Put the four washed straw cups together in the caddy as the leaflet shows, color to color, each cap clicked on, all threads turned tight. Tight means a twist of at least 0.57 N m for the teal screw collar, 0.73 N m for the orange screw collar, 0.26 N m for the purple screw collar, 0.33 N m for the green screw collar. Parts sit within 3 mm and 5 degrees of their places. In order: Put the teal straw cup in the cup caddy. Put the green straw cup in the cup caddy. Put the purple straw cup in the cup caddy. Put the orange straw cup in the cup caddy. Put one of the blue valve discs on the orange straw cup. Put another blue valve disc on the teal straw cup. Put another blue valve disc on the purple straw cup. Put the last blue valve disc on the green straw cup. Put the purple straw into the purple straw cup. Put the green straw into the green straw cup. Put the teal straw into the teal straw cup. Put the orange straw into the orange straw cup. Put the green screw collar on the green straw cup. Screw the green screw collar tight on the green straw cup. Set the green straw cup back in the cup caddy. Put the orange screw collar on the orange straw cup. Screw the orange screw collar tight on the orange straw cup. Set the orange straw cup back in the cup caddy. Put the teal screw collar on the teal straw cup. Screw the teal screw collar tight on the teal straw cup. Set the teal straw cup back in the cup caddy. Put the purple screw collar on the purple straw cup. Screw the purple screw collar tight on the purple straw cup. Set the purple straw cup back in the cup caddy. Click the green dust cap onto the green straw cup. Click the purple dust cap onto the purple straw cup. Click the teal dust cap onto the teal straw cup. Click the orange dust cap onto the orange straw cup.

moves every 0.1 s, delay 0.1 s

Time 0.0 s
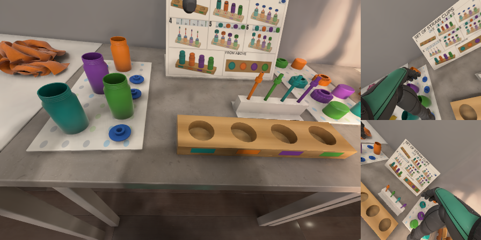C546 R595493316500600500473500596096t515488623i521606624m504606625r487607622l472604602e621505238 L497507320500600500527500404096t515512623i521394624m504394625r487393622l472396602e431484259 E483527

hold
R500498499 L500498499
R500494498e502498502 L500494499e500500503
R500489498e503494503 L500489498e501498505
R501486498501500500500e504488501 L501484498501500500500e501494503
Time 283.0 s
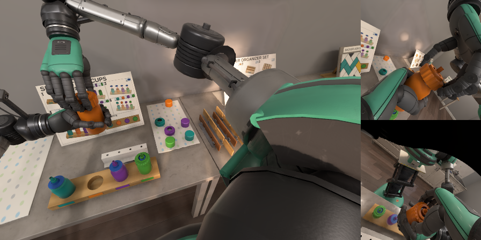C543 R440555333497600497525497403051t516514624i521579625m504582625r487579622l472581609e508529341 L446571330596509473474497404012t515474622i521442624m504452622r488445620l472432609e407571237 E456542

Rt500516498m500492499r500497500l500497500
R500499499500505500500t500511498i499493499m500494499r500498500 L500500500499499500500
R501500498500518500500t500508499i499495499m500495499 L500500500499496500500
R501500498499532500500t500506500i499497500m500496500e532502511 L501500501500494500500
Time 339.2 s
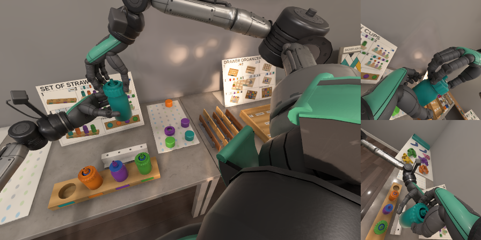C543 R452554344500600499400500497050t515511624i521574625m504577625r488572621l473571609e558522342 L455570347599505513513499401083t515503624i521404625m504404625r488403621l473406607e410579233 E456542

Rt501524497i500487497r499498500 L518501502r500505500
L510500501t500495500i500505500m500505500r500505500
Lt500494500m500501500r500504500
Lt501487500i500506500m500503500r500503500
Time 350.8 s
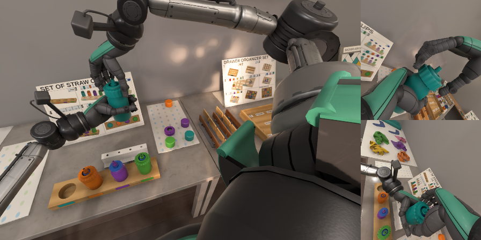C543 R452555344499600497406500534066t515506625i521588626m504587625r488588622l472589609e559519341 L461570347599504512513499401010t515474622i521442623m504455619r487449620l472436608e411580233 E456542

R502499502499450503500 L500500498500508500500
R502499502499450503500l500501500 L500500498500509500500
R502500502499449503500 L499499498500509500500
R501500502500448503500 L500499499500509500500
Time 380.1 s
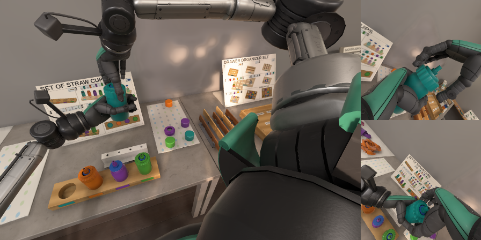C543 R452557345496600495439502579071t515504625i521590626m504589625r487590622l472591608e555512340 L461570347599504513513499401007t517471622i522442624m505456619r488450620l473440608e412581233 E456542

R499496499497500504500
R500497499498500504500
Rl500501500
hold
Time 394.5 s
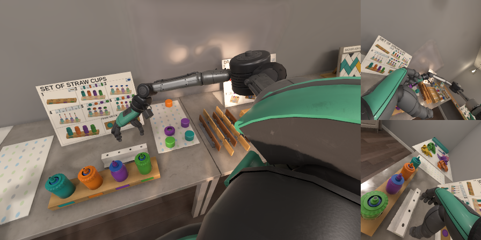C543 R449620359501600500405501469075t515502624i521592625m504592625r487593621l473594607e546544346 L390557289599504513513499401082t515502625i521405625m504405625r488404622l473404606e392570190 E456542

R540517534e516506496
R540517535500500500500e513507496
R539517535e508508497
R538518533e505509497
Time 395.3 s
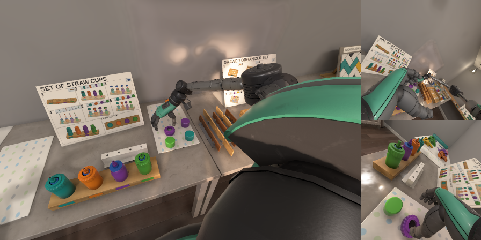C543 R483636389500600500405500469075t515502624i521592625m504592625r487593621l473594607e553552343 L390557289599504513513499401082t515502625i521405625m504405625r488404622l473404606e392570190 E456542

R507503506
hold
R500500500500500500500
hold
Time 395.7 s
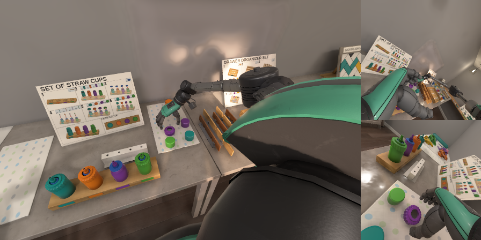C543 R485637391500600500405500469075t515502624i521592625m504592625r487593621l473594607e553553343 L390557289599504513513499401082t515502625i521405625m504405625r488404622l473404606e392570190 E456542

hold
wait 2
R499505498t500503500i499499500m500499500r500497500l500497501
R499512497t500509500i499495500m500498500
R500519497t500503500i500498500m500499500
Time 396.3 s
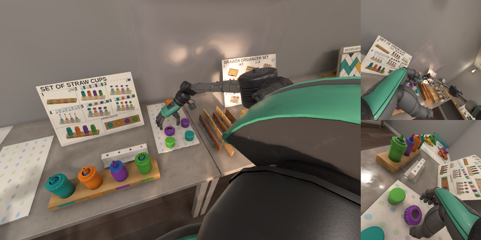C543 R485639391500600500405500469071t515505624i521591625m504591625r487591621l473592608e552554343 L390557289599504513513499401082t515502625i521405625m504405625r488404622l473404606e392570190 E456542

R500521499t500508500i500495500m500496500
R500519499t500497500i501500500m500499500
R500513500
R500506500i500502500
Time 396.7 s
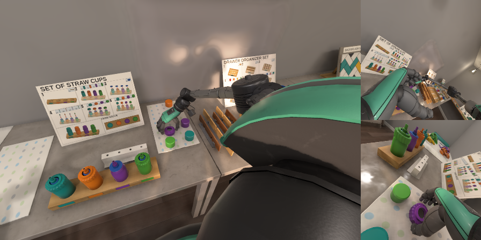C543 R485647390500600500405500469066t515508624i521588625m504589625r487590621l473591608e549558342 L390557289599504513513499401082t515502625i521405625m504405625r488404622l473404606e392570190 E456542

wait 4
R500500500
hold
hold
Rt500503500i500497500m500497500r500496500l500495501
Rt500505500i500495500m500495500r500494500l500492501
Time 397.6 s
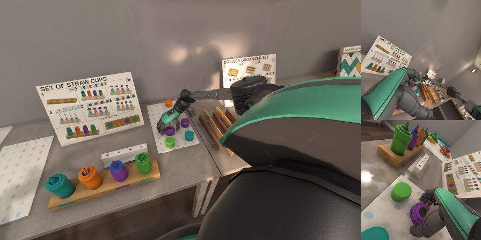C543 R485648390500600500405500469070t515505624i521589625m504589625r487590621l473591608e548559342 L390557289599504513513499401082t515502625i521405625m504405625r488404622l473404606e392570190 E456542

Rt500505500i500495500m500495500
Rt500505500i500495500m500495500r500495500l500495500
Rt500504500i500495500m500495500r500495500l500496500
Rt500504500i500495500m500495500r500495500l500496500
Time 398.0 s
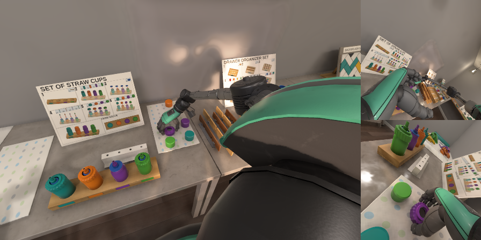C543 R485648390500600500405500469058t515511624i521583625m504583625r487583621l473582609e548559342 L390557289599504513513499401082t515502625i521405625m504405625r488404622l473404606e392570190 E456542

Rt500504500i500495500m500495500r500495500l500496500
Rt500499500i500495500m500501500r500495500l500496500
Ri500495500m500501500r500495500l500496500
Rt500508500i500497500m500498500l500499500
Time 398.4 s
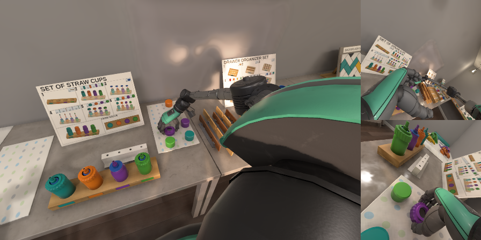C543 R485648390500600500405500469053t515511624i521579625m504580625r487578621l473578609e548559342 L390557289599504513513499401082t515502625i521405625m504405625r488404622l473404606e392570190 E456542

Rt501518498i500495499m500495499
Rt502525496i500491498m500493499
Rt502522496i499489498
Rt501522496i499487498m500491499r500497500l500498500
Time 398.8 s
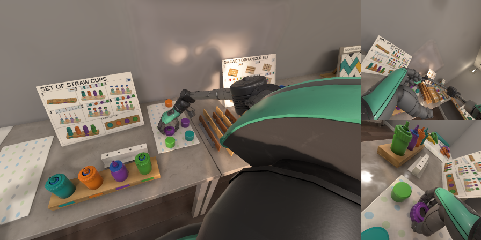C543 R485648390500600500405500469050t515514624i521578625m504581625r487575621l472576609e548559342 L390557289599504513513499401082t515502625i521405625m504405625r488404622l473404606e392570190 E456542

hold
hold
R500493500m501491498
R500485500
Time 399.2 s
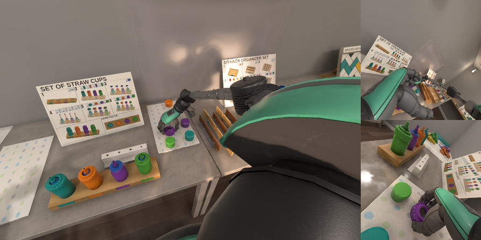C543 R485647390500600500405500469050t516515624i521578625m504580626r487574622l472574609e549558342 L390557289599504513513499401082t515502625i521405625m504405625r488404622l473404606e392570190 E456542

R499474498e513483503
R496466495e516478502
R492460488
R487456481
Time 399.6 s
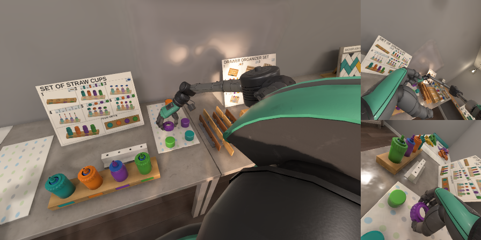C543 R484635389500600500405500470050t516515624i521578625m504580625r487574622l472574609e554552343 L390557289599504513513499401082t515502625i521405625m504405625r488404622l473404606e392570190 E456542

R482459475
R478464470
R475469466
R474473464
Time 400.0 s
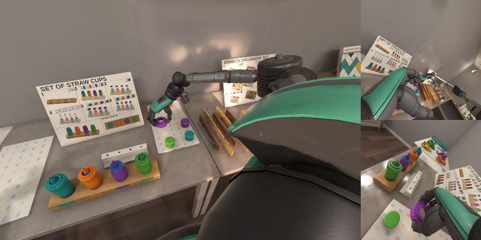C543 R476619377500600500405501469050t516515624i521578625m504580625r487574622l472574609e561545342 L390557289599504513513499401082t515502625i521405625m504405625r488404622l473404606e392570190 E456542

R473477462e500491501
R472481461e494492503
R471484459t499522496r501497499e493494503
R470487458e489496504
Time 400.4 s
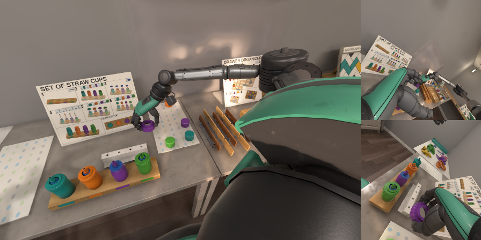C543 R462608358501600500405501469050t515515624i521578625m504580625r487574621l472574609e561540342 L390557289599504513513499401082t515502625i521405625m504405625r488404622l473404606e392570190 E456542

R470490458e485498505
R470492458e480496506
R471496458
R471499459
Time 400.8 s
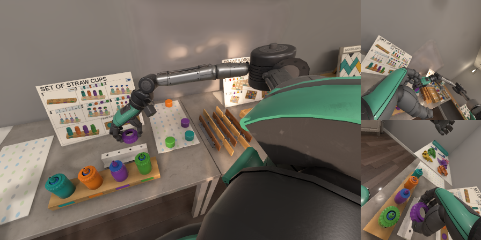C543 R449605340501600500405501469050t515514624i521578625m504580625r487574621l472574609e552539345 L390557289599504513513499401082t515502625i521405625m504405625r488404622l473404606e392570190 E456542

R474505463
R479509469
R487511480
R494511490
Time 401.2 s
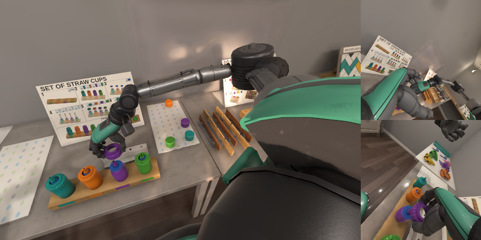C543 R440608327501600500405501469050t515514624i521578625m504580625r487574621l472574609e544540346 L390557289599504513513499401082t515502625i521405625m504405625r488404622l473404606e392570190 E456542

R498507497
hold
hold
hold
hold
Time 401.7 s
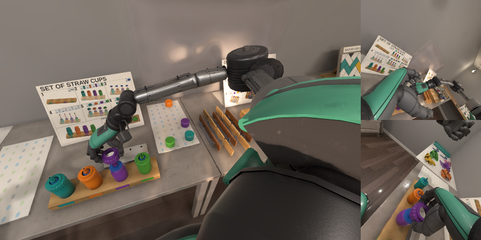C543 R439610326501600500405501469050t515514624i521578625m504580625r487574621l472574609e542541346 L390557289599504513513499401082t515502625i521405625m504405625r488404622l473404606e392570190 E456542

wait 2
R501504497499500498500
R501509495498500496500e491500500
R499513497497500493500e487500501
R497516501496500492500e482504500
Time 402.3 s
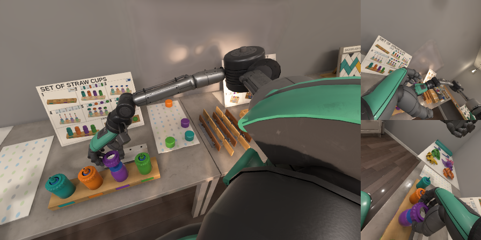C543 R439613324505600498405504469050t515514624i521578625m504580625r487574621l472574609e540542346 L390557289599504513513499401082t515502625i521405625m504405625r488404622l473404606e392570190 E456542

R497518501495500491500
R496514502496500493500
R498512501498500496500
R500508500
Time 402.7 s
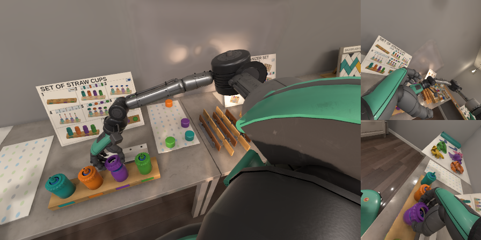C543 R438620325517598492406513469050t515514624i521578625m504580625r487574621l472574609e533544346 L390557289599504513513499401082t515502625i521405625m504405625r488404622l473404606e392570190 E456542

R502504499500500500500
R503502498
R503500499
R503500499
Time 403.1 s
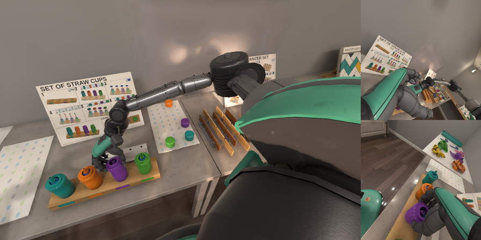C543 R439622324517598491406513469050t515514624i521578625m504580625r487574621l472574609e532545346 L390557289599504513513499401082t515502625i521405625m504405625r488404622l473404606e392570190 E456542

R503501499501500502500
R502502499502500504500
R502501499503500505500
R502501498504500506500
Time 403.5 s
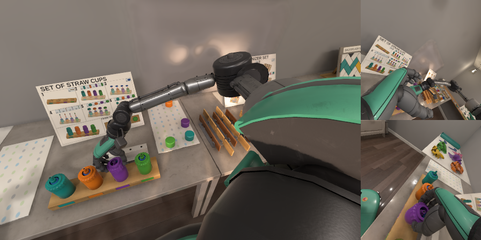C543 R440623324512599494405510469050t515514624i521578625m504580625r487574621l472574609e535545346 L390557289599504513513499401082t515502625i521405625m504405625r488404622l473404606e392570190 E456542

R502502499504500508500
R501502499504500508500
R500502499503500505500
R500503499502500503500
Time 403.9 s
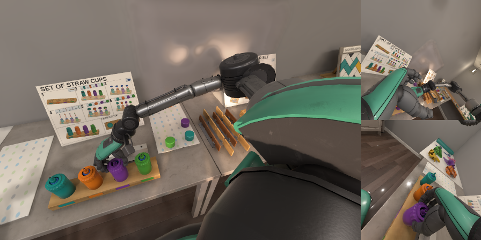C543 R440624324502600500405502469050t515514624i521578625m504580625r487574621l472574609e539546346 L390557289599504513513499401082t515502625i521405625m504405625r488404622l473404606e392570190 E456542

hold
hold
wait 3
R500502500
R500503500500502500500
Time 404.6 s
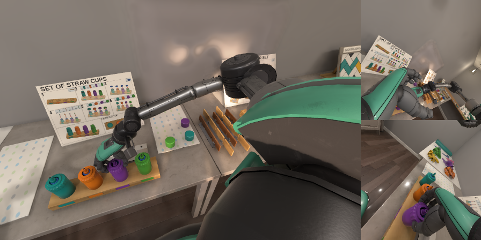C543 R440624324501600501405501470050t515514624i521577625m504580625r487574621l472574609e539546346 L390557289599504513513499401082t515502625i521405625m504405625r488404622l473404606e392570190 E456542

R499503500500511500500
R499504500500523499500
R499504499500533499500e504516497
R498504499500540499500
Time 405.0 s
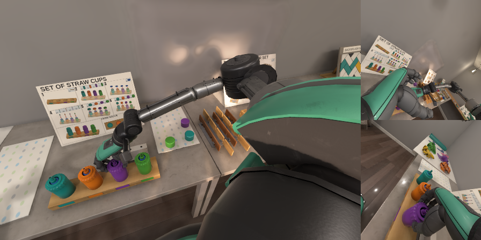C543 R439624324501600501400501492050t514514624i521577625m504580625r487574621l472574609e540549346 L390557289599504513513499401082t515502625i521405625m504405625r488404622l473404606e392570190 E456542

R498503501500543500500
R498503501500543500500t503523496r500498500
R497503501500543500500
R497503501500544499500e469518493
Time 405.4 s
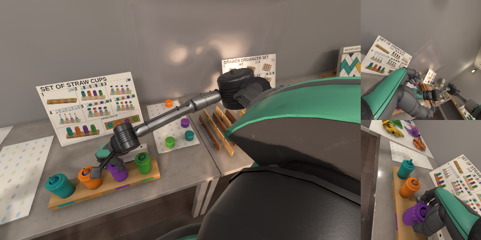C543 R438624324501600500411501545050t514514624i521577625m504580625r487574621l472574609e537556344 L390557289599504513513499401082t515502625i521405625m504405625r488404622l473404606e392570190 E456542

R498503501500544499500
R498503502501542499500e465515490
R499503501501537499500e467509490
R499502501500529499500
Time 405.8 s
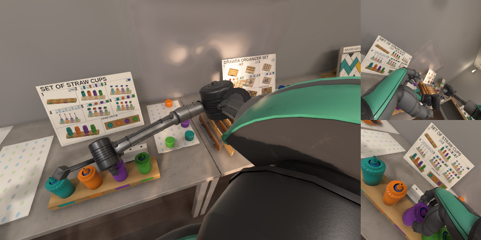C543 R437624325500600499456501590050t514514624i521577625m504580625r487574621l472574609e524563341 L390557289599504513513499401082t515502625i521405625m504405625r488404622l473404606e392570190 E456542

R499498500500517499500
R500492500
R500483500
R500478500
